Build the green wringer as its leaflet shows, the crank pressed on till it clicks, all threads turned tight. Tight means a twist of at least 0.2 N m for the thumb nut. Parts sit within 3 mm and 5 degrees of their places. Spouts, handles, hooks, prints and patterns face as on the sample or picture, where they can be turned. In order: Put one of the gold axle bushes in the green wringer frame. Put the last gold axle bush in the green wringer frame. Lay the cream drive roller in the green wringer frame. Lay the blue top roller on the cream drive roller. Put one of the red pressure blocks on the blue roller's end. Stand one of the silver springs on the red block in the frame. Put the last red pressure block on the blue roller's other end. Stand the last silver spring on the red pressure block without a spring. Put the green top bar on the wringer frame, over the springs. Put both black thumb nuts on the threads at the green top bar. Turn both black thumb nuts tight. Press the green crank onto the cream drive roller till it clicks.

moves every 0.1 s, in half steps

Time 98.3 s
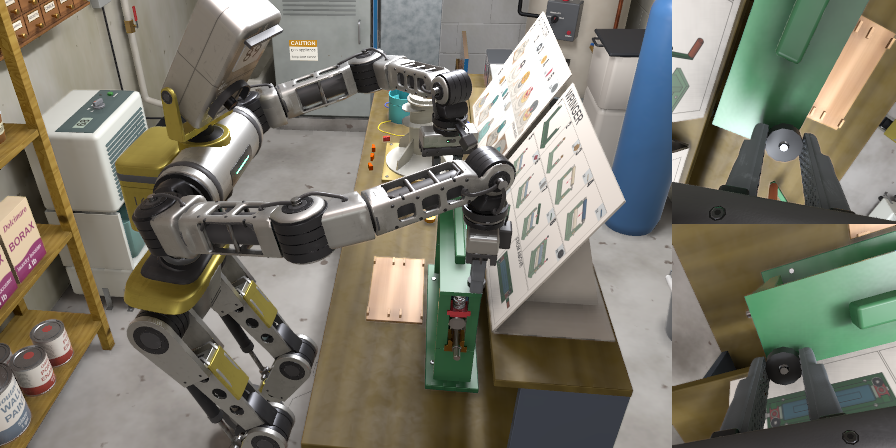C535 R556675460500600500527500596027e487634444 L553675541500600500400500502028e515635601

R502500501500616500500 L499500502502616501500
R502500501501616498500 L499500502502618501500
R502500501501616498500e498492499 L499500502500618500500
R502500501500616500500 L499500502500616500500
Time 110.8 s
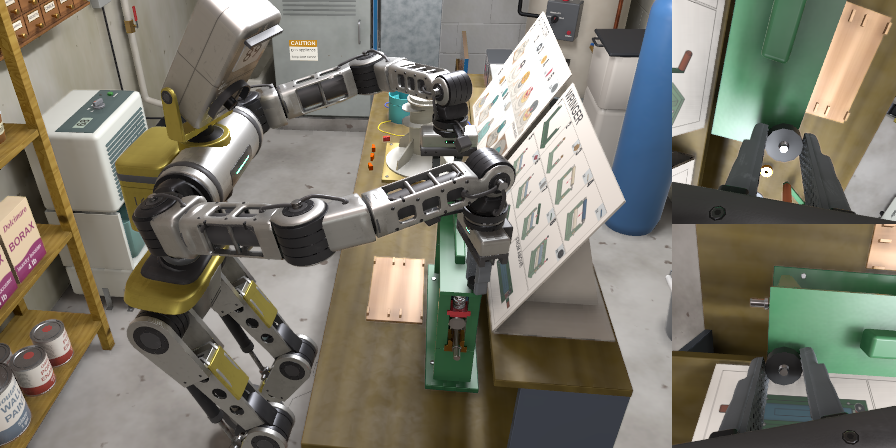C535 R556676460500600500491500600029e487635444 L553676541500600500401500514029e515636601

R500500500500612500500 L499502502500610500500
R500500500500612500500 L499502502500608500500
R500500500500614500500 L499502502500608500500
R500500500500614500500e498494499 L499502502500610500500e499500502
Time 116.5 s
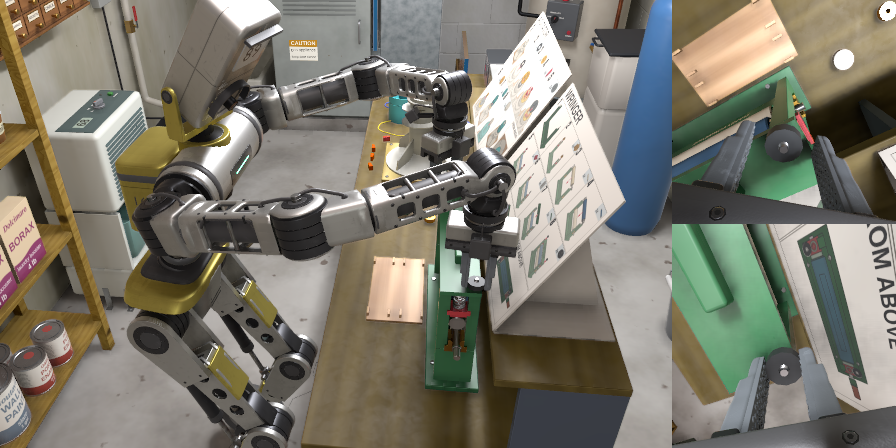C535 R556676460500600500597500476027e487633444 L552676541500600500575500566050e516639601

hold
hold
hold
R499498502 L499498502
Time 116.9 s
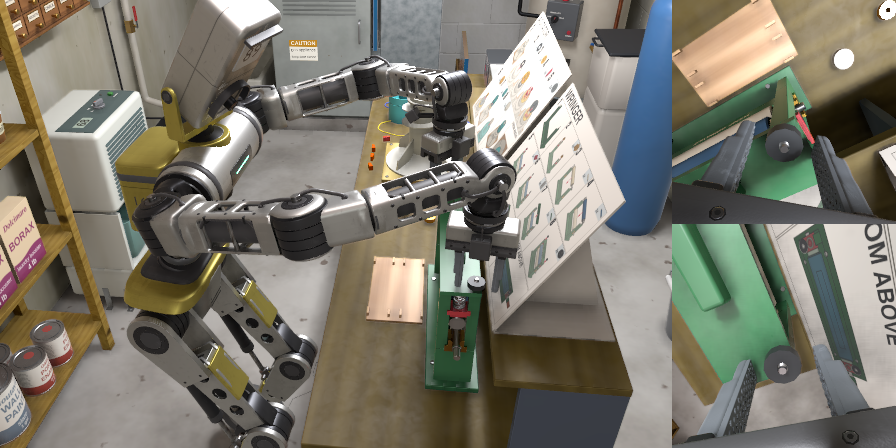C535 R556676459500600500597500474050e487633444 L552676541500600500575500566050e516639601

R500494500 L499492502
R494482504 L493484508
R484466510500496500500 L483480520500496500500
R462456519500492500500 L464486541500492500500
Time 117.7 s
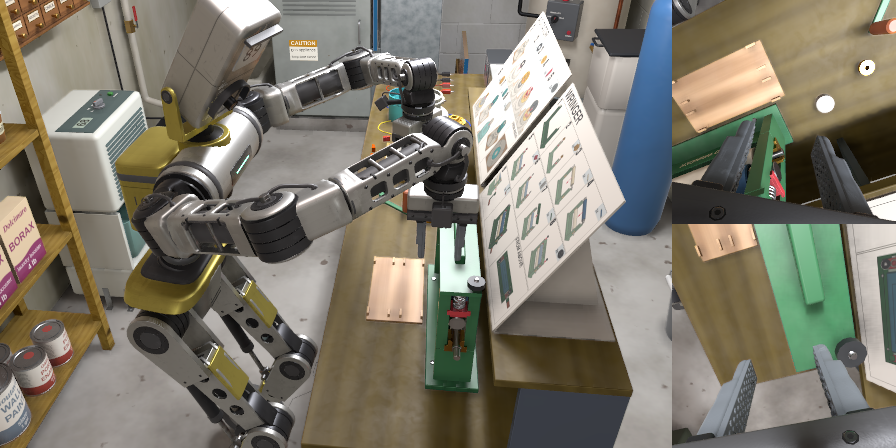C535 R541666468501600500599499485050e477627433 L539675557501600500568500573050e508642624

R396556554499478502500 L420548609501480503500e419526612
R401574552501480503500 L422550609499480502500e407534604
R408586550501480503500 L424556610499478502500e390532599
R418588545501482503500 L430554605501480503500
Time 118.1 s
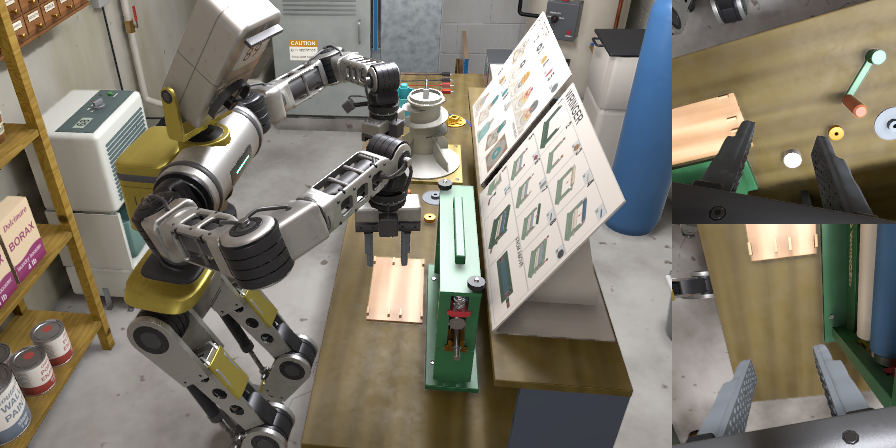C535 R517681481501600499600499503050e472631425 L520687584500600499555500584050e487648647

R429584538501486503500 L437548595502482501500
R446566529502490501500 L452538575502486501500
R467542519502492501500 L469526549500490500500
R484522510 L483514526
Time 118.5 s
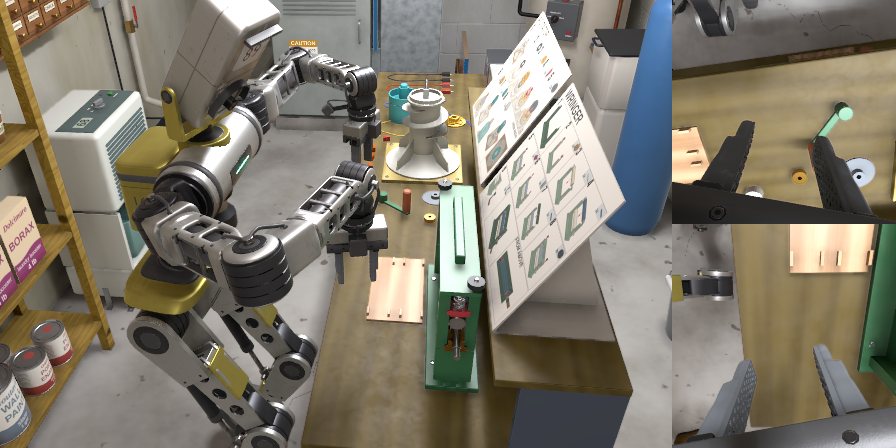C535 R505695487500600500599500511050e472637423 L509696600501600500545500589050e466652657

R494510504 L494506511
hold
hold
hold
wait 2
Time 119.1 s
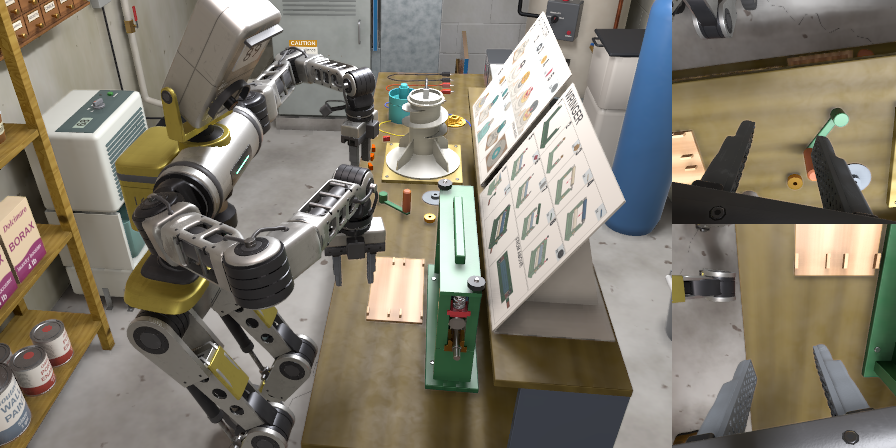C535 R504696488500600500599500512050e472637423 L508696601500600500545500589050e465652658

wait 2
B500500504
B500500514
B500500529
R501500503 L499500502 B500500545
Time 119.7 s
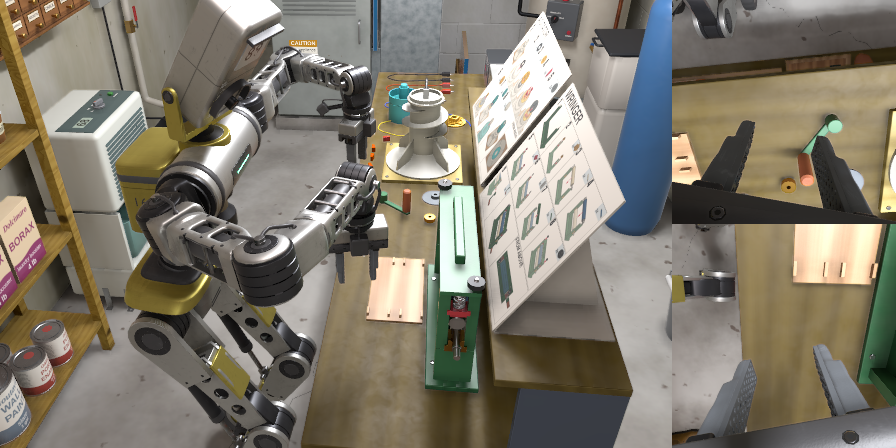C535 R506696491500600500599500516050e477637425 L505696605500600500541500591050e459652660

B500500557
L497500501 B500500565
R499500502 B500500570
L499500502500498500500 B500500572
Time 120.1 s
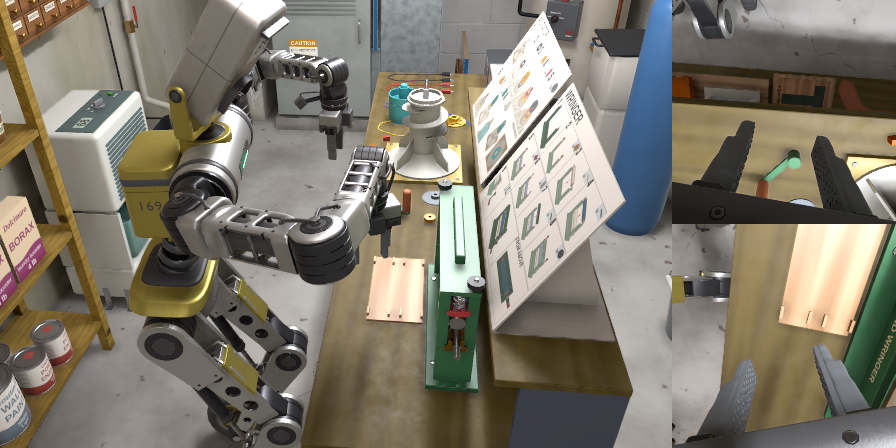C535 R512696506500600500595500532050e496637438 L493696618500600500526500597050e435652664

B500500569
B500500562
L501500498 B500500552
R501500498 B500500539
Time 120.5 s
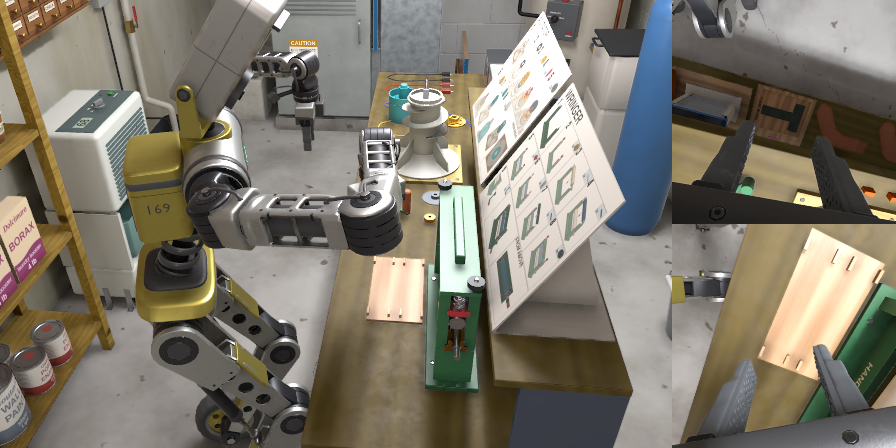C535 R516696526500600500586500551050e513637454 L473696631501600500504500600050e410652665

B500500524
B500500510
R499500497 L503500499499502502500
hold
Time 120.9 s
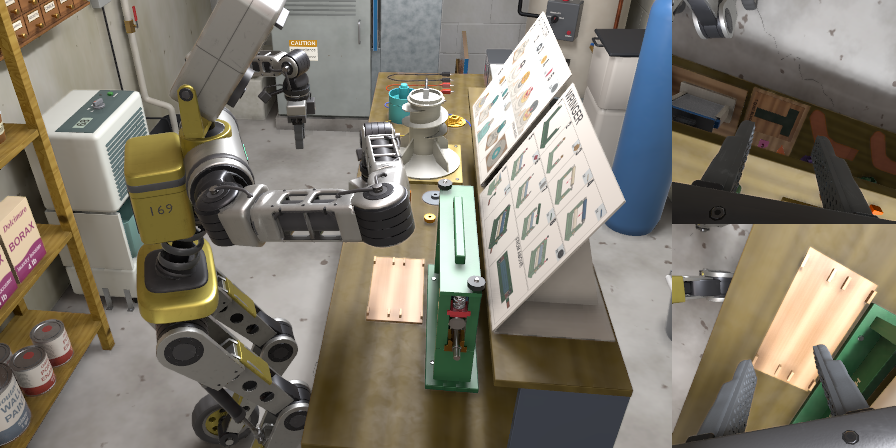C535 R516696530500600500583500555050e517637458 L469696633500600500500500600050e404652664

hold
hold
R501504515503492499496
R501510536503480497500
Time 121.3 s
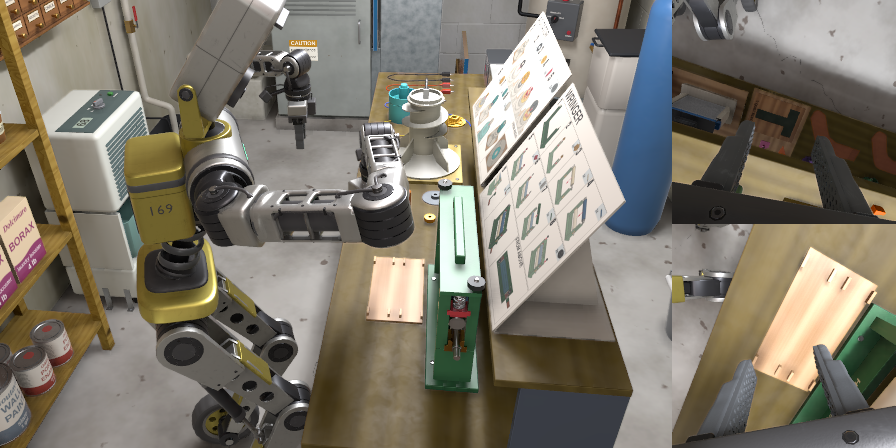C535 R516696531500600501582499557046e517638458 L469696633500600500500500600050e405652664

R503518568506462494500
R506526597509446490500
R507534620511430487500
R508538635512418483500e516520606
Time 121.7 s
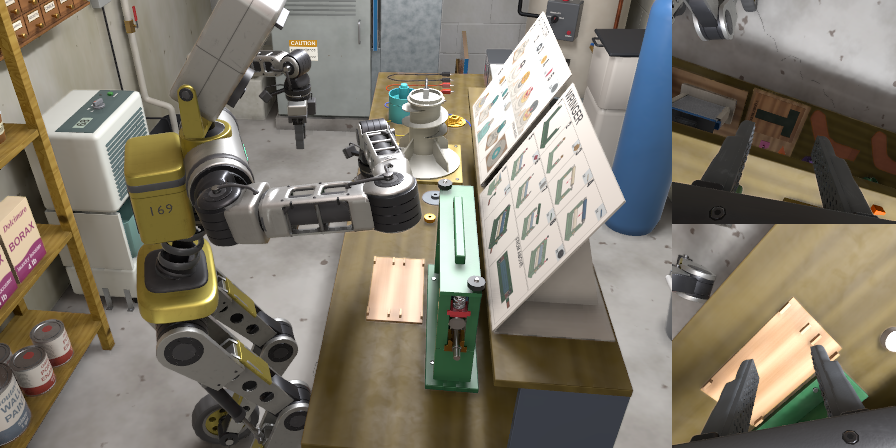C535 R517702550505600507555491583046e522641475 L469696633500600500500500600050e405652664

R510540642511412480500e507524614
R513542641510412476500e498528609
R515544642509410471500e489530606
R517542642509410467500e480532607
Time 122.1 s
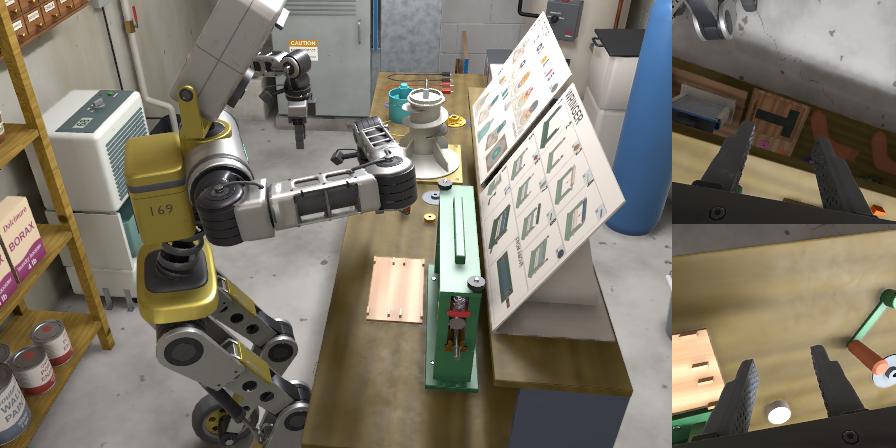C535 R520711581513597520490481598046e521647499 L469696633500600500500500600050e405653664

R517542642508410463500e472534605
R515542640507414458500e464536598 Le500498500
R515538629508422456500e459534586 Le500504500
R513530614509434459500e459534573
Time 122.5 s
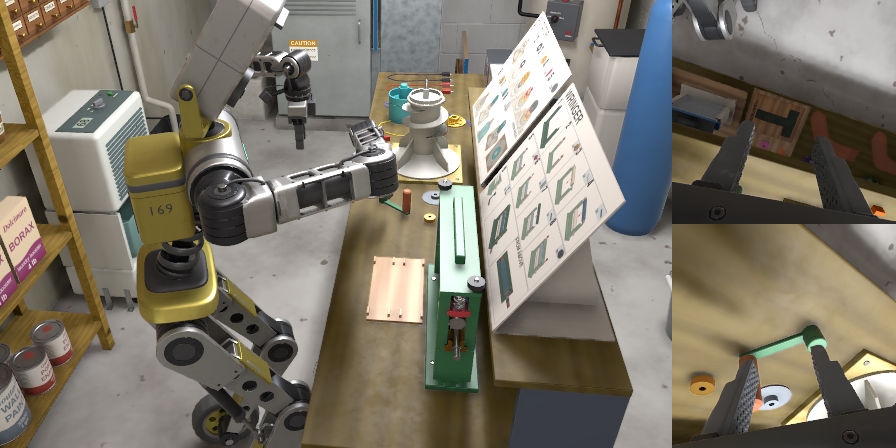C535 R523720610522591536430489571046e514655520 L469697633500600500500500600050e405652664

R509518581508454469500e469524551
R507512549507472479500e481514527
R505504523504486489500e491508514
R502500507
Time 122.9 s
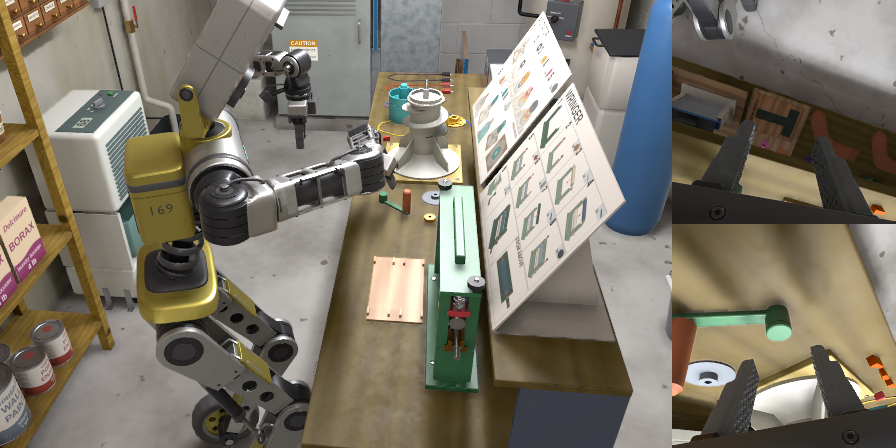C535 R524723622527585545414500552046e509658528 L469696633500600500500500600050e405652664

hold
hold
R501508498
R501518498
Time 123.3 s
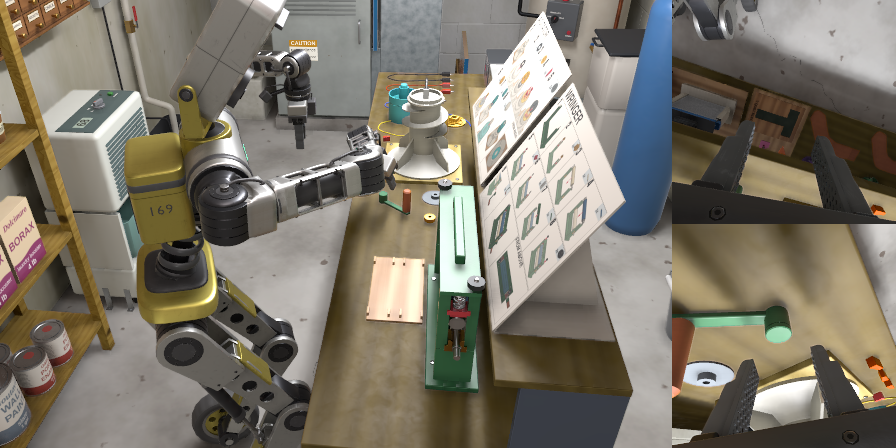C535 R524724622527585546414500551046e509659527 L469696633500600500500500600050e405652664

R501534498
R501542498
R500536500
R500524500500502500500
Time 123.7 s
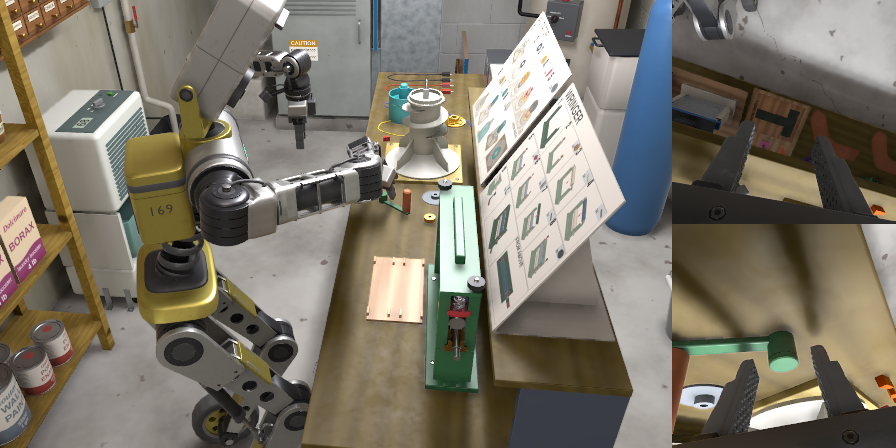C535 R524731622527585546414500551046e508663528 L469696633500600500500500600050e405652664

hold
hold
hold
R500500500500500500460
R500500500500500500460
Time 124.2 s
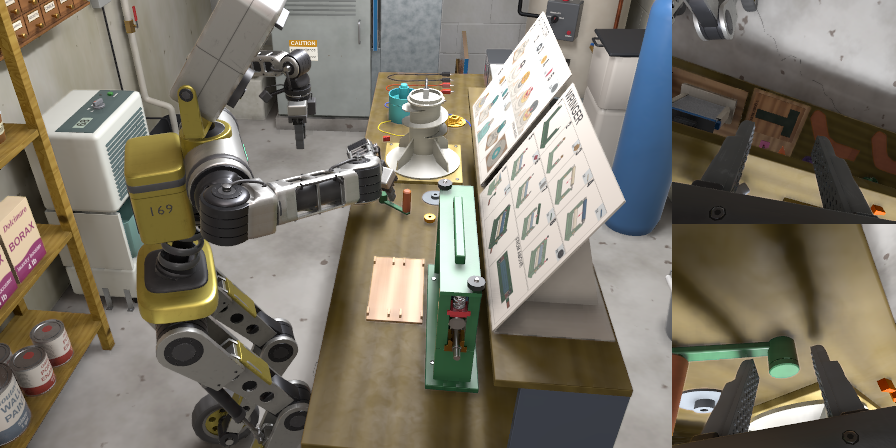C535 R524732622528585545415500552046e508664528 L469696633500600500500500600050e405652664

R500500500500500500460
R500500500500500500477
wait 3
R500496500
R498488499501496498500
